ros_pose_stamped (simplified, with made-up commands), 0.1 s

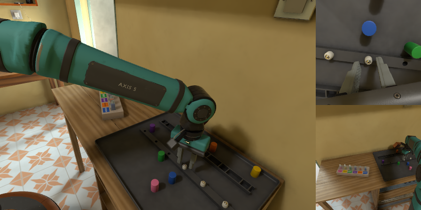R 654 -383 816, 0 0 -100, -27 96 0, 31. Camera 289 -605 1278, 60 61 -51, 73 -68 5
pose: {position: {x: 0.6537, y: -0.3831, z: 0.8161}, orientation: {x: -0.136, y: 0.991, z: -0.002, w: 0.000}}
gripper: {position: 0.0310}

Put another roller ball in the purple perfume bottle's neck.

pose: {position: {x: 0.6535, y: -0.3831, z: 0.8006}, orientation: {x: -0.136, y: 0.991, z: -0.002, w: -0.001}}
